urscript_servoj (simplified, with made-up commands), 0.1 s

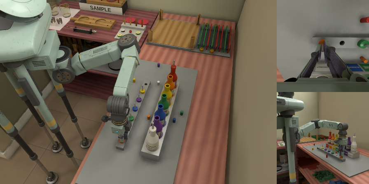R joints -8 106 87 115 74 86 97, 500 -341 69, 0 0 -100, 40 92 0, 7. Torso joints 609. Base. Camera 554 -883 981, 4 67 -74, 99 -10 -4
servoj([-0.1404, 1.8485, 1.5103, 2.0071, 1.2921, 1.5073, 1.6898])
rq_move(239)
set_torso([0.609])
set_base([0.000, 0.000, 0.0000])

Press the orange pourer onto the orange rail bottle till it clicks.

servoj([-0.1419, 1.8576, 1.4950, 2.0019, 1.2775, 1.5182, 1.6929])
rq_move(255)
set_base([0.000, 0.000, 0.0001])
